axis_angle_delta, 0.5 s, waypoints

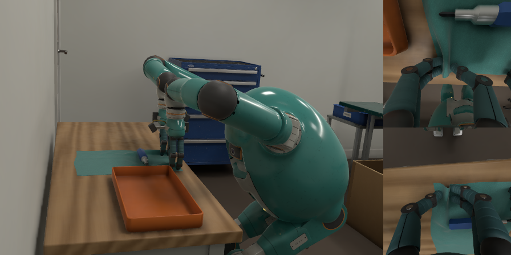R 400 -41 17, 0 2 -100, -1 100 2, 15, tips 0 -17 145, 12 14 147, -12 14 147. L 400 107 16, 0 3 -100, -1 -100 -3, 14, tips 0 15 144, 12 -16 146, -12 -18 146. Base. Camera 684 1328 422, -26 -94 -22, -97 25 7

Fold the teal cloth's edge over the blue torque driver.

right position: 0.0 0.7 -0.3; rotation: 0.97 0.19 0.13 0.3; gripper: 0.0; thumb: 0.0 0.9 0.0; index: 0.0 -1.0 0.0; middle: 0.0 -1.0 0.0
left position: 0.0 -0.6 -0.3; rotation: 0.40 0.91 -0.06 0.2; gripper: 0.2; thumb: 0.0 -0.6 0.2; index: 0.0 0.6 0.0; middle: 0.0 0.7 0.1
base: 0.0 0.0 0.0
